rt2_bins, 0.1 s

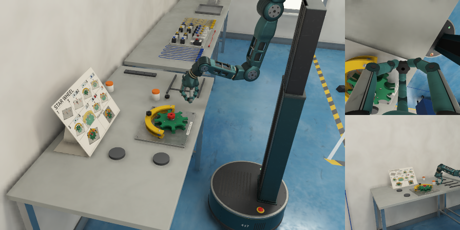R 433 104 89, -1 0 -100, -99 17 1, 21, tips 0 -17 152, 17 10 152, -17 10 152. Base. Camera 175 1687 1053, 18 -81 -56, -97 -23 2

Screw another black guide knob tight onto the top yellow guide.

0 128 136 130 128 128 143 244 128 128 128 128 128 128 128 128 128 128 128 128
